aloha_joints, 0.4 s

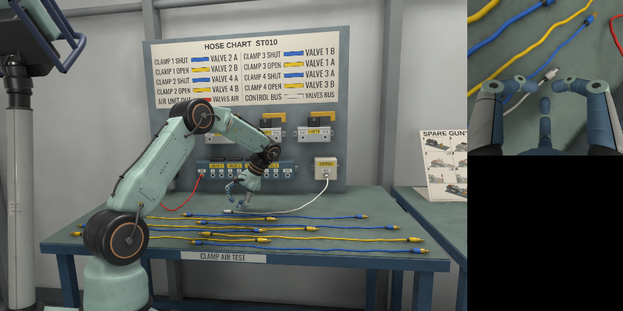R joints 37 32 79 32 80 -76, 457 -213 38, 3 50 -87, 88 39 26, 25, tips 0 -20 132, 17 10 132, -18 11 132. Torso joints 151. Base. Camera -706 -402 463, 97 16 -19, 15 -99 -4
[0.640, 0.551, 1.381, 0.556, 1.400, -1.320, 0.17, 0.000, -0.020, 0.132, 0.017, 0.010, 0.132, -0.018, 0.011, 0.132, 0.151, 0.000, 0.000, 0.000]

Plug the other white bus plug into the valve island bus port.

[0.637, 0.555, 1.391, 0.557, 1.384, -1.325, 0.17, 0.000, -0.020, 0.132, 0.017, 0.010, 0.132, -0.018, 0.011, 0.132, 0.151, 0.000, 0.000, 0.000]
